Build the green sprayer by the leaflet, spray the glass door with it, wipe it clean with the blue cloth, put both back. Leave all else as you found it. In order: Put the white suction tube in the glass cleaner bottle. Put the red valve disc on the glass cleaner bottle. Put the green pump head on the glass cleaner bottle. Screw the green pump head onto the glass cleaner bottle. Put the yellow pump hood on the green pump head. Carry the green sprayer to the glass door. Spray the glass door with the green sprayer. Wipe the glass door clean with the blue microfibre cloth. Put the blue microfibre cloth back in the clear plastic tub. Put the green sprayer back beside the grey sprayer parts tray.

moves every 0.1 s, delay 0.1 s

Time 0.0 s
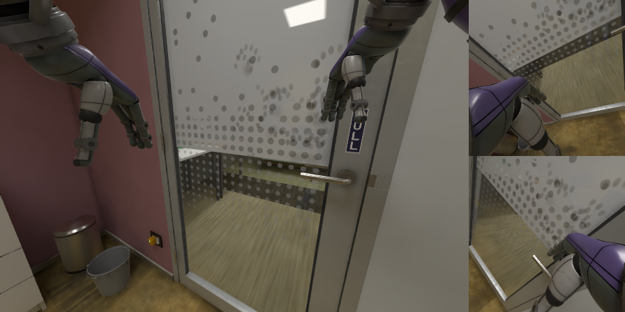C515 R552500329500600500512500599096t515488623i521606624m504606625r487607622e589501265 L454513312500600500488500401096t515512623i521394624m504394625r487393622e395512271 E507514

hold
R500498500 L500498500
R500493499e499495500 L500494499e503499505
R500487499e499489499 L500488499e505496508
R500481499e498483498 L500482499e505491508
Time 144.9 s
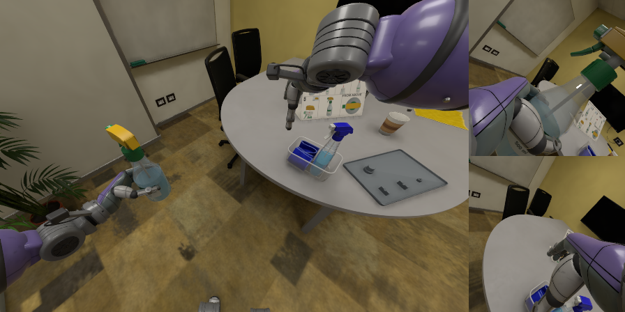C548 R538559345503598517517482597096t515488623i521605624m504606626r488607622e602516282 L442598316593514534534500406061t515489624i521411627m504414625r487412621e376548228 E500548

B545530422
B542528426
B538526432
B534523440
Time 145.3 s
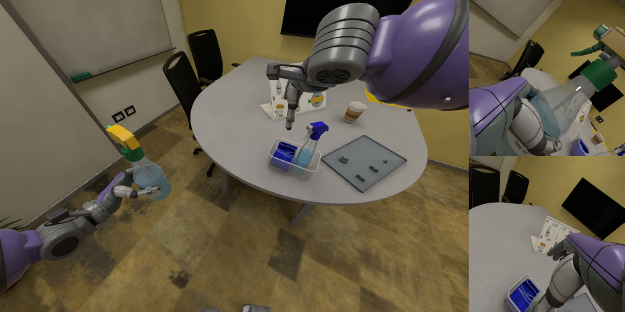C548 R538559345503598517517482597096t515488623i521605624m504606626r488607622e602516281 L442598316593514534534500406061t515489624i521411627m504414625r487412621e376548227 E500548

B530521447
B523517459
Lt505451484r501508499 B517513468
B512509478
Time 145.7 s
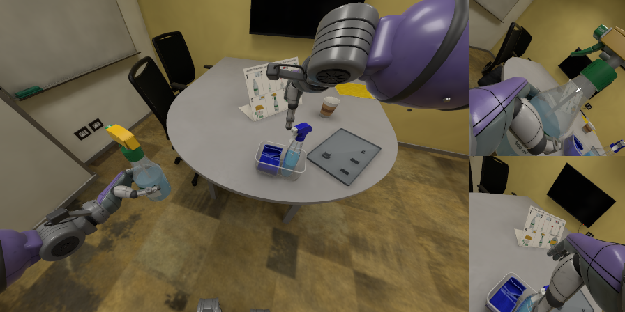C548 R538559345503598517517483597096t515488623i521605624m504606626r488607622e602516281 L442598315593514534534500406061t515489624i521411627m504414625r487412621e376548227 E500548

B505504490
hold
hold
hold
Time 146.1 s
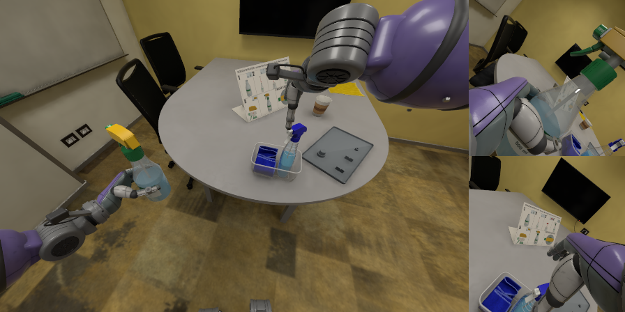C548 R538559345503598517517483597096t515488623i521605624m504606626r488607622e601516281 L442598316593514534534500406061t516489624i521411627m504414625r487412621e376548227 E500548

hold
hold
hold
hold
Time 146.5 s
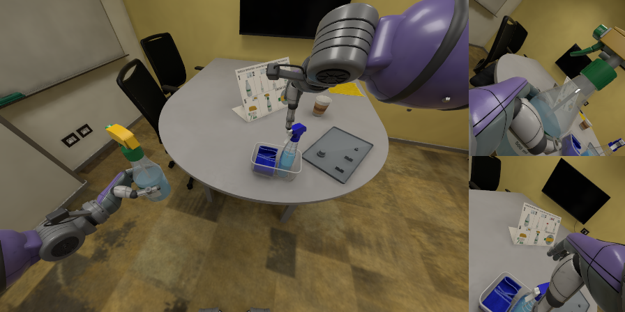C548 R538559345503598517517483597096t515488623i521605624m504606626r488607622e601516281 L442598316593514534534500406061t516489624i521411627m504414625r487412621e376548227 E500548

hold
hold
hold
hold
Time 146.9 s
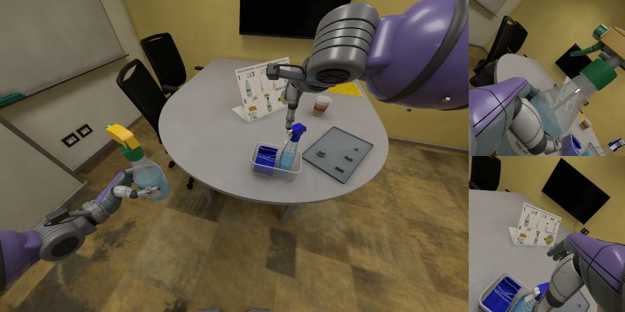C548 R538559345503598517517482597096t515488623i521605624m504606625r488607622e601516282 L442598316593514534534500406061t516489624i521411627m504414625r487412621e376548227 E500548

hold
hold
hold
hold
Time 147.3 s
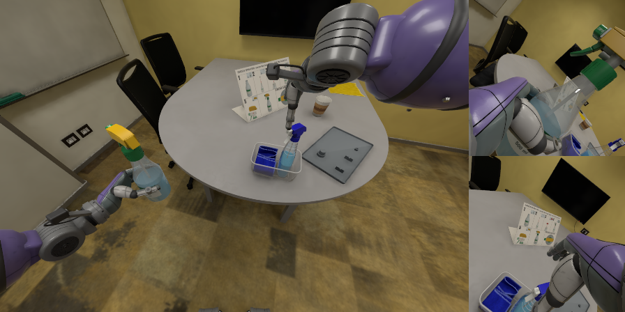C548 R538559345503598517517482597096t515488623i521605624m504606626r488607622e601516282 L442598316593514534534500406061t516489624i521411627m504414625r487412621e376548227 E500548

hold
Lt503451484
hold
hold
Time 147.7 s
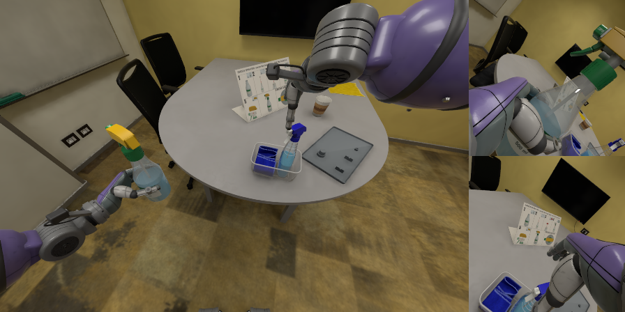C548 R538559345503598517517482597096t515488623i521605624m504606626r488607622e601516282 L442598316593514534534500406061t516489624i521411627m504414625r487412621e376548227 E500548

hold
hold
hold
hold
hold
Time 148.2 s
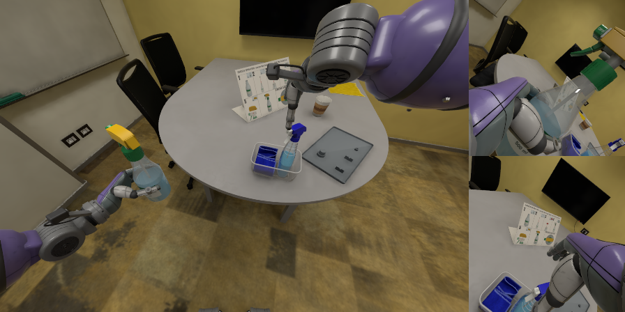C548 R538559345503598517517482597096t515488623i521605624m504606626r488607622e601516282 L442598316593514534534500406061t516489624i521411627m504414625r487412621e376548227 E500548

hold
hold
hold
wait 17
R493505509498501498500t500507502i500495501m500498500r500497500
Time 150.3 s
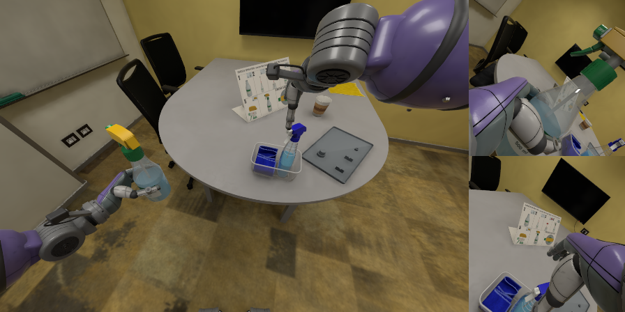C548 R538559345503598517517482597096t515488623i521605624m504606626r488607622e601516282 L442598316593514534534500406061t516489624i521411627m504414625r487412621e376548227 E500548

R484511520495503495500t500513501i500489501m500492500r500492500
R474519531492505493500t500514501i500486501m500488500r500488500
R468523539490506491500i500496500m500489500r500488500
R467528543489507489500i500496500m500495500r500495500e430506536
